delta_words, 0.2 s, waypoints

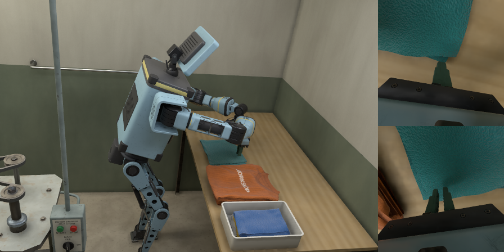R 430 1132 1813, -1 100 0, -22 0 98, 12. L 436 1142 2012, 1 100 -1, -18 1 98, 0. Base. Camera 1981, 5 47 88, 99 -11 0

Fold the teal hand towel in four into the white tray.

R right 14 down 15 away 2 ccw 1 L down 11 away 3 cw 1 open 1 B500500500
